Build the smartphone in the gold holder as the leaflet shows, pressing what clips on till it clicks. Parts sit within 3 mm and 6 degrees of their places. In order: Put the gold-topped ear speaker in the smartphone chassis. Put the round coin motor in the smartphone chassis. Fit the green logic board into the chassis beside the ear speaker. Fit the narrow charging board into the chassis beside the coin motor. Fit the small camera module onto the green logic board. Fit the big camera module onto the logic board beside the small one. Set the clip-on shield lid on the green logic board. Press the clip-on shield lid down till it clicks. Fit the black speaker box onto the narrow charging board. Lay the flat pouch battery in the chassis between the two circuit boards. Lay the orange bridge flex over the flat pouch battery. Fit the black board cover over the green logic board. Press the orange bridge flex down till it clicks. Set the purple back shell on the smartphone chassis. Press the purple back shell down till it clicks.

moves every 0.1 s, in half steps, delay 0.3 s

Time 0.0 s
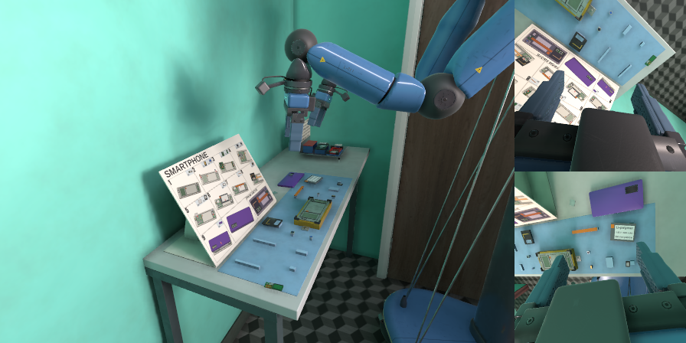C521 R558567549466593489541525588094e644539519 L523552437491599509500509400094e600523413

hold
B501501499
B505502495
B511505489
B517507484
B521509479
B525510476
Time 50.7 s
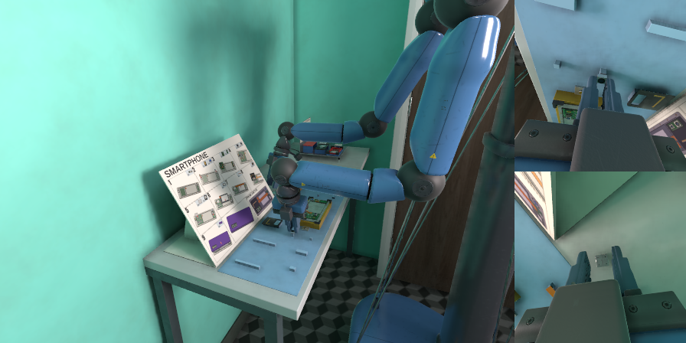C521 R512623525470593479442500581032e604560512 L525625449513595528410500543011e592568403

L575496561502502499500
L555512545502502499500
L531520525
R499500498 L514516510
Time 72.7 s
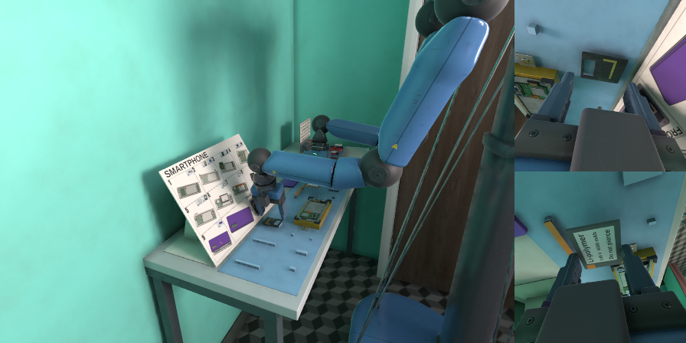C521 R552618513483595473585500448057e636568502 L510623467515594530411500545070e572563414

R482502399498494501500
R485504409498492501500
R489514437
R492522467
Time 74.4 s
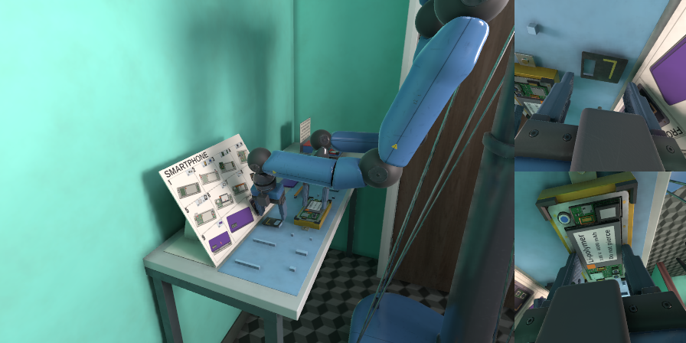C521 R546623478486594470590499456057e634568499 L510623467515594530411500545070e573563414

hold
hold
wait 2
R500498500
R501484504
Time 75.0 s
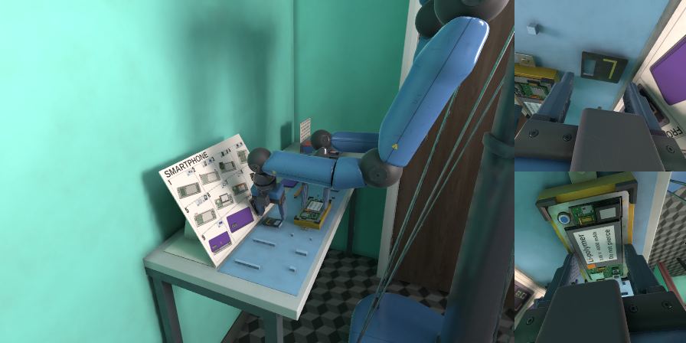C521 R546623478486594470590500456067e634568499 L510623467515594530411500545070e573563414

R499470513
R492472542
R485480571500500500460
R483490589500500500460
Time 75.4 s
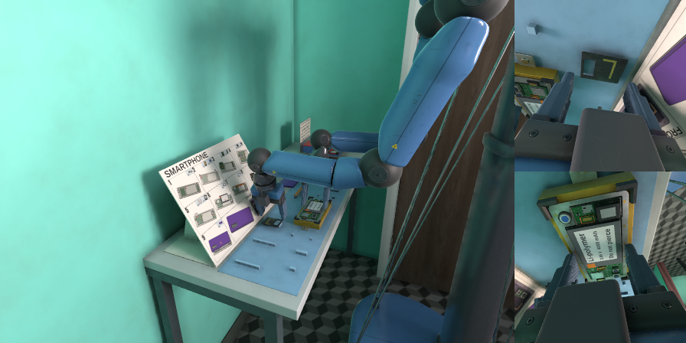C521 R546622478486594470590500456065e634568499 L510623467515594530411500545070e573563414

R480496595500500500460
R481500597
R481502597
R482506592501500502469
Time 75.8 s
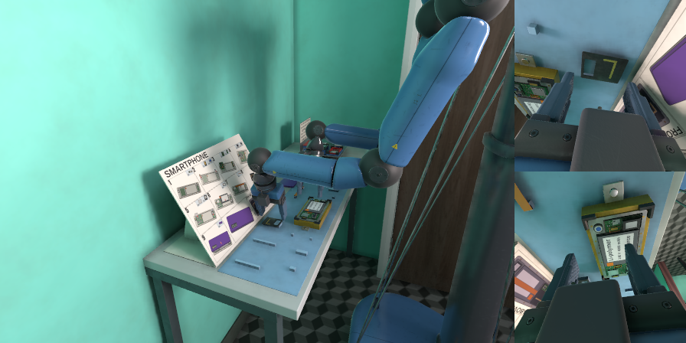C521 R543617492486594470590500456065e631568501 L510623467515594530411500545070e572563414

R486512579
R490522550
R496528522
R499518506
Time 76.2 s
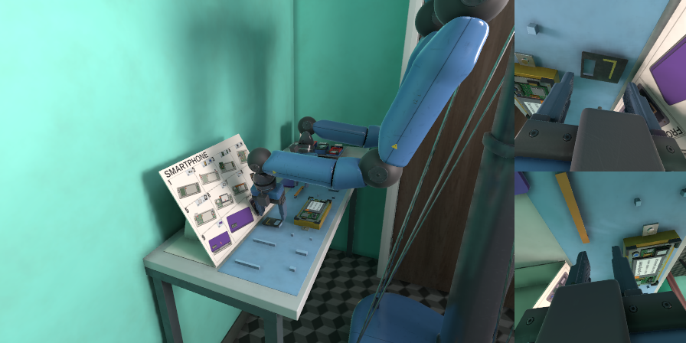C521 R539618513485594470590500456025e623567506 L510623467515594530411500545070e573563414

R500504500
hold
hold
hold
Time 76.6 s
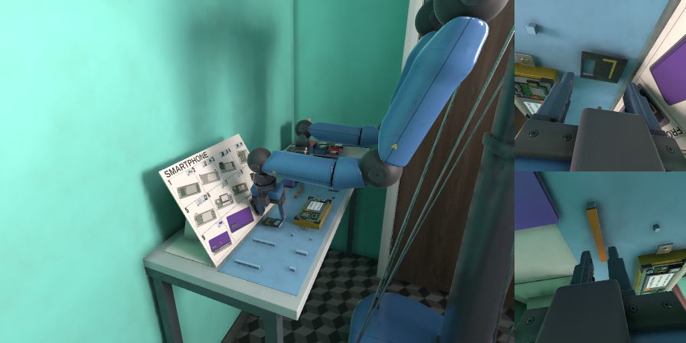C521 R538623520485594470590500456023e621566508 L510623467515594530411500545070e573563414

R502510499
R503520498
R503520498
R500512500
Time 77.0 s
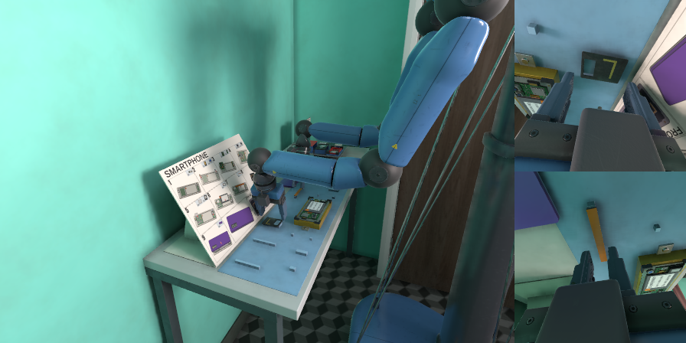C521 R538623520485594470590500456023e621566508 L510623467515594530411500545070e573563414

R500506500
hold
hold
R500498500500500500486
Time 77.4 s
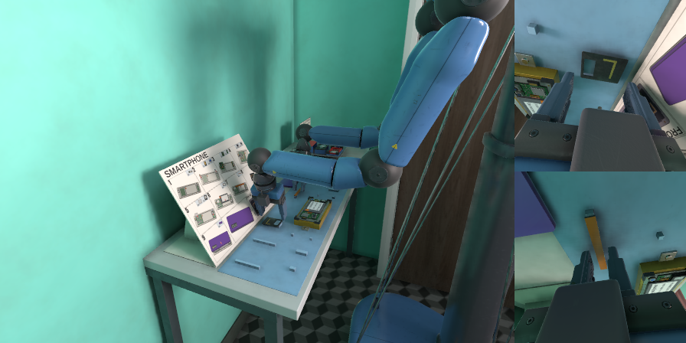C521 R538627520485594470590500456023e621566508 L510623467515594530411500545070e573563414

hold
hold
hold
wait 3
R502500499500500500497
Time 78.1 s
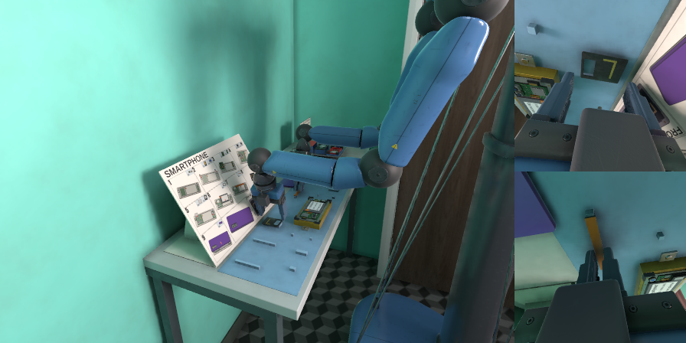C521 R538627520485594470590500456011e621566508 L510623467515594530411500545070e573563414

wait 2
R500500500
R500490500
R501474497
R504464481
R508460454
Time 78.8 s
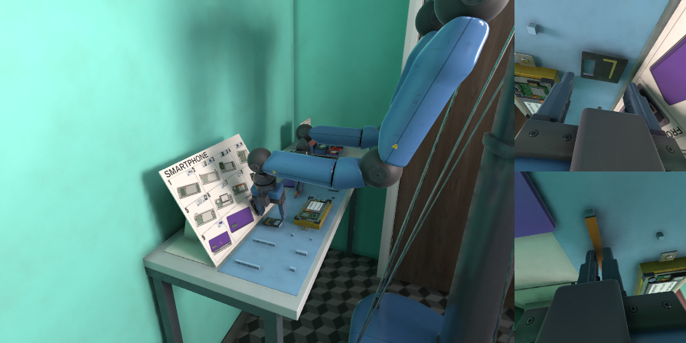C521 R538627520485594470590500456010e621566508 L510623467515594530411500545070e573563414

R512468429
R515484411
R516498402
R516500402
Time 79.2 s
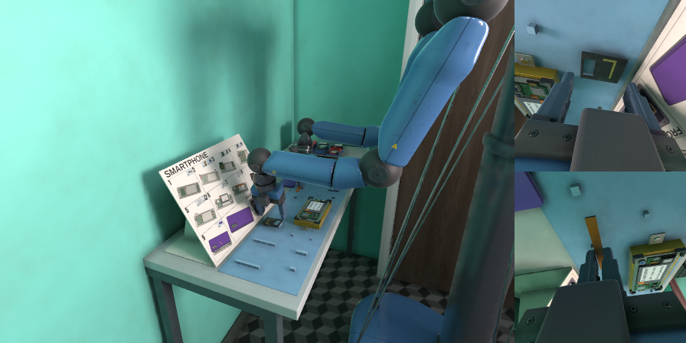C521 R539619513485594470590500456010e623567506 L510623467515594530411500545070e573563414

R516500405
R515504411
R512510429
R507516457
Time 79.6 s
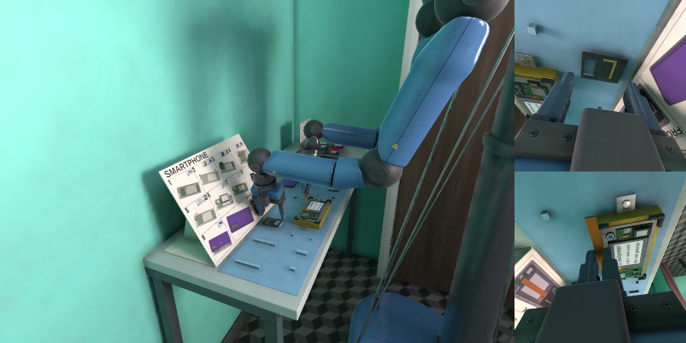C521 R543618492485594471590500456010e630568501 L510623467515594530411500545070e572563414

R504516481
R503508493
hold
R500500500
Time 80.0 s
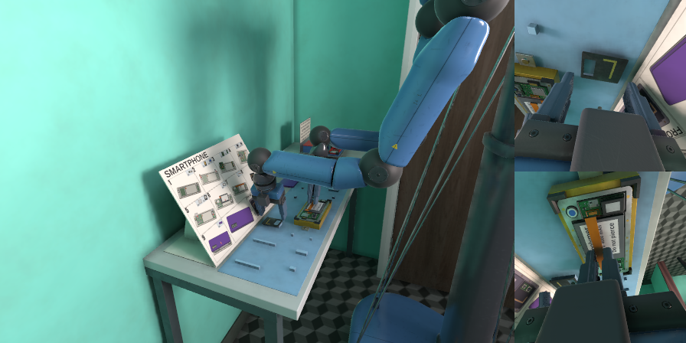C521 R545620478485594470590500456010e633568499 L510623467515594530411500545070e572563414

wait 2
R500502500
R498506501
R500508500
R500506500
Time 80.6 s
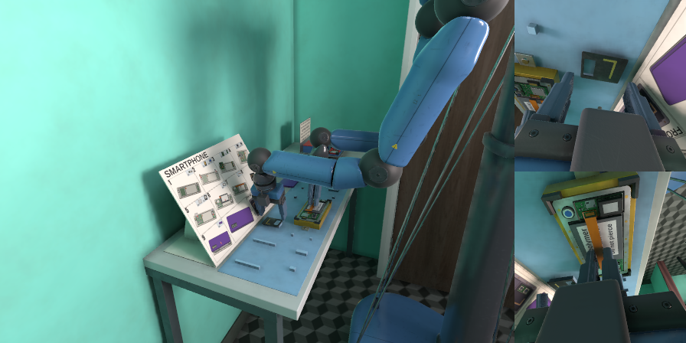C521 R545621478485594470590500456010e634568499 L510623467515594530411500545070e573563414

hold
hold
R500502500500498500508
hold
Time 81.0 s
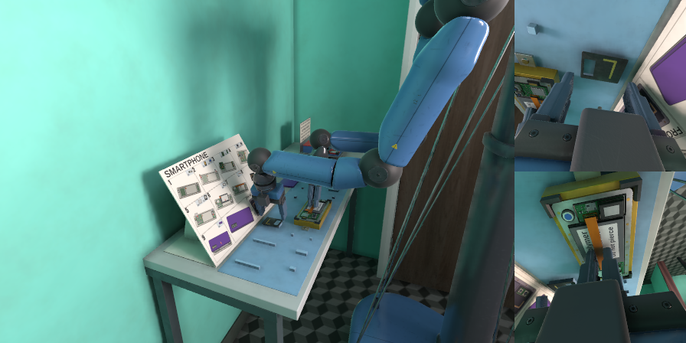C521 R545623478485594470590500456010e634568499 L510623467515594530411500545070e573563414

R500502500500500500500
hold
hold
hold
L500506500
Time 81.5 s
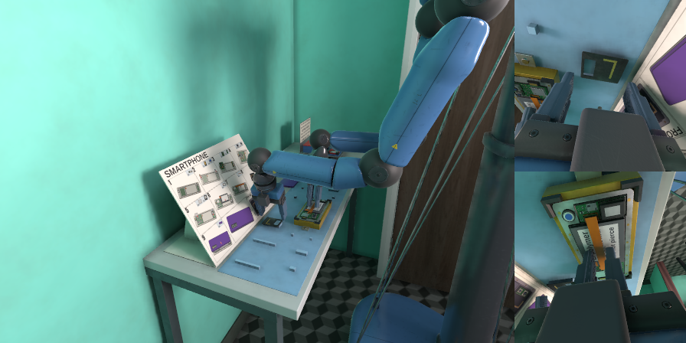C521 R545623478485594470590500456018e634568499 L510623467515594530411500545070e573563414

L501516497
R499498498 L501520497
R501494497500502500500 L500514500
R498492497 L500508500
R499494498
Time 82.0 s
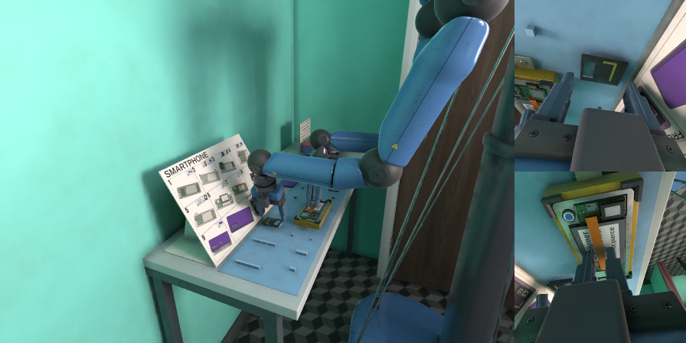C521 R545623478485594470590500456018e634568499 L510624466515594530411500545070e572563414

hold
hold
R500500500500500500482 L500500500500500500478
hold
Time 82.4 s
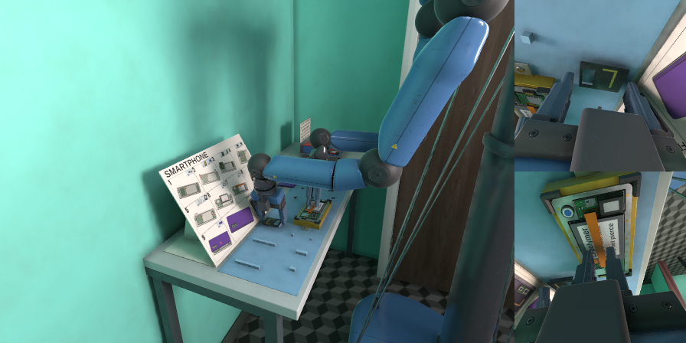C521 R545622478485594470589500455018e633568499 L510627466515594530411500545070e572563414

hold
hold
hold
hold
R500502500
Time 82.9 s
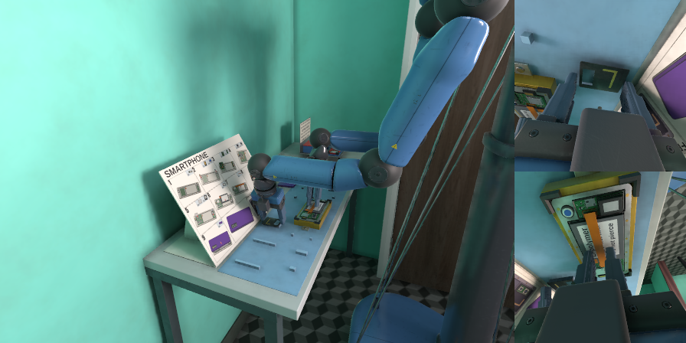C521 R545622478485594470589500455010e633568499 L510627466515594530411500545058e572563414

R500506500
R500508500
R500510500
R502514499
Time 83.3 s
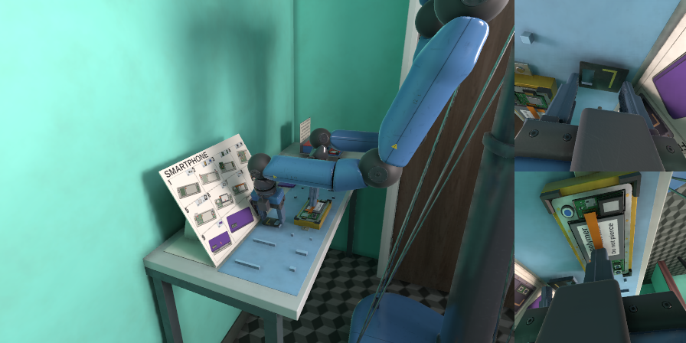C521 R545622478485594470589500455000e633568499 L510627466515594530411500545057e572563414

R501518502
R501520502
hold
hold
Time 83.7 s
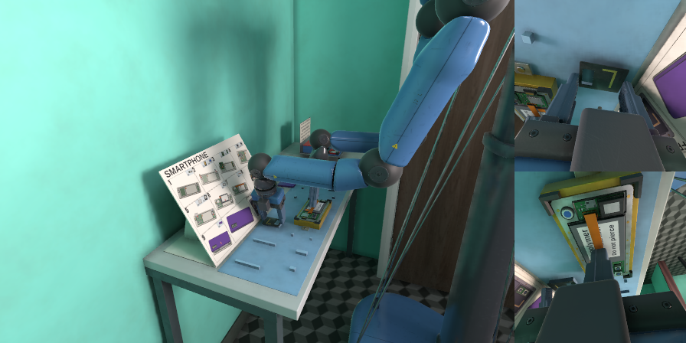C521 R545622478484594470589501455000e633568499 L510627466515594530411500545057e572563414

hold
hold
L497500502
L495502503
hold
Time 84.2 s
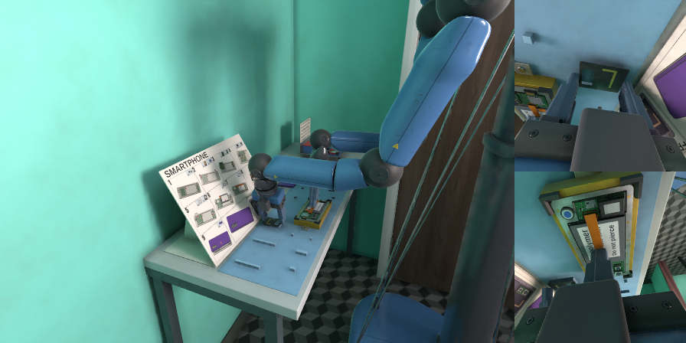C521 R545623478484594470589501455000e633568499 L510627466515594530411500545057e572563414

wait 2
R501510502
R501498502
R501482504502494499500
R499468513506486501540 L500498500
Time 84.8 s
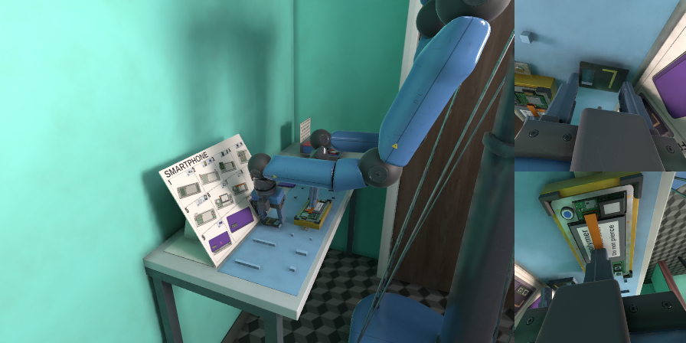C521 R545623478484594470589501455000e633568499 L510627467515594530411500545057e572563414

R498474533512466507540 L502482499
R496488551518446509540 L507466500
R494496562521434510540 L533462502
R493500565523430509540 L563466504
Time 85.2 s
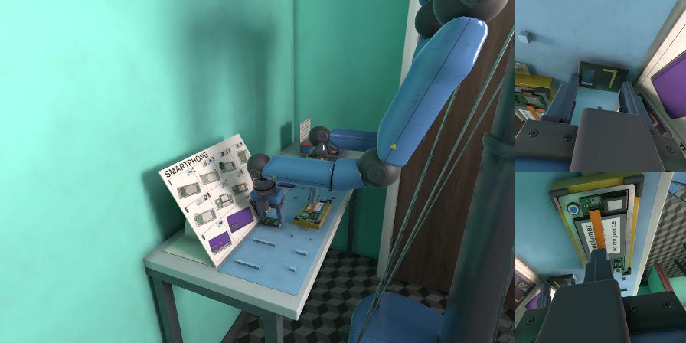C521 R544619479486595471592501460000e632568499 L509627467515594530411500545057e572563414

R494500567522428507540 L584478504
R496500565521428505540 L595492506
R493498565519428504540 L595502506
R493500565520426501500 L584506504
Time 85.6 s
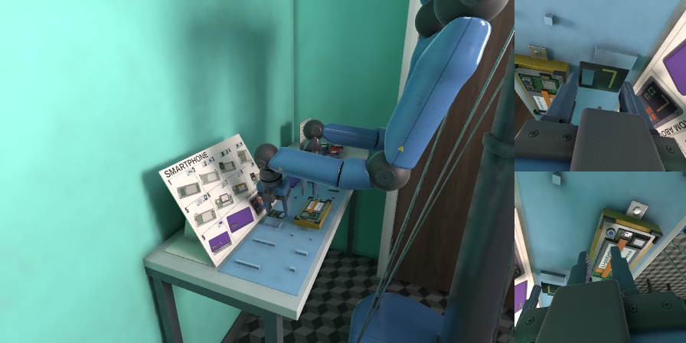C521 R543617492490598480599511507036e628568500 L516619467514594530410500545057e578565411

R493500568519426499500 L560514503
R493500565517426496500 L533520502
R493500565516426494500 L513514501
R491500566514428493500
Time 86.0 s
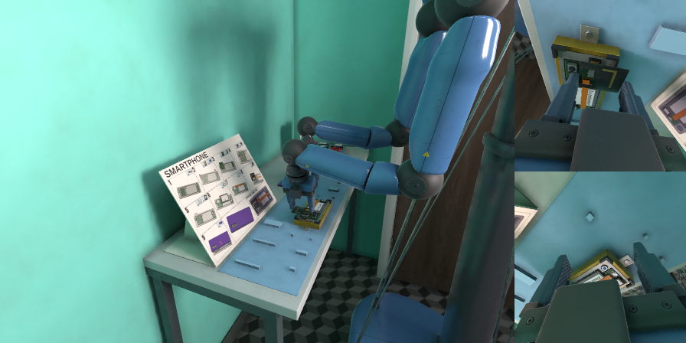C521 R542617507496600491580509560091e623567502 L537618468514594530410500545057e593568405

R493500568515426490500
R496500565514426488500
R495498564511428488500
R493500565512428485500
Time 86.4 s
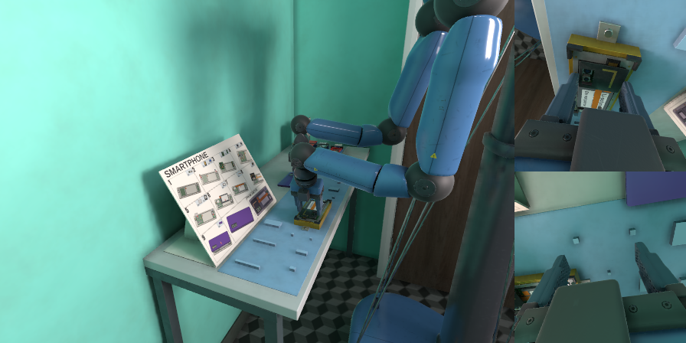C521 R540617521502600502535498593091e617565504 L541621468515594530411500545057e596568403

R491500566510426483500
R494500567508428480500
R493498565507428478500
R493498565507430478500
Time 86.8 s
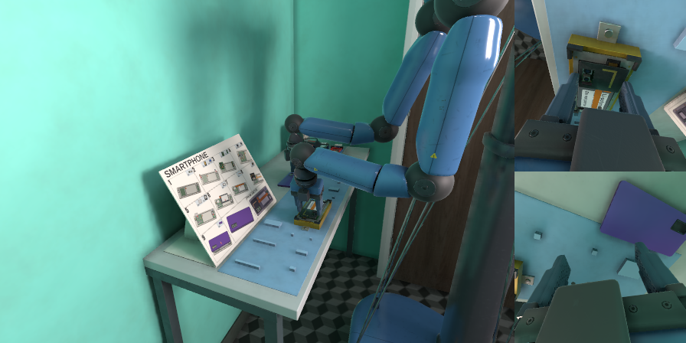C521 R539618536507599514480488597091e612563507 L541621468515594530411500545057e596568403

R494502562506434477500
R495508557504440478500
R496518537503460483500
R500526517502480492500
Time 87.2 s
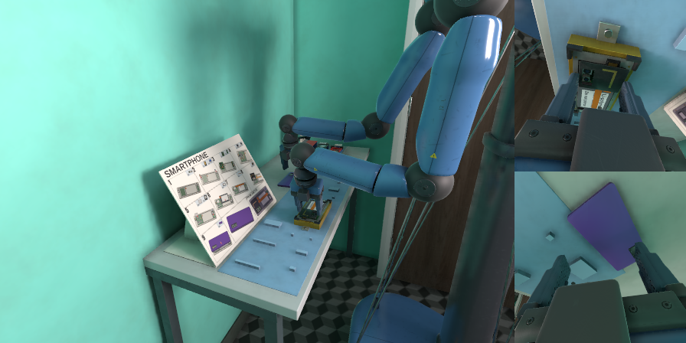C521 R537618551512596524430491571091e606561511 L541621468515594530411500545057e596568403

R499518506
R500506500
hold
hold
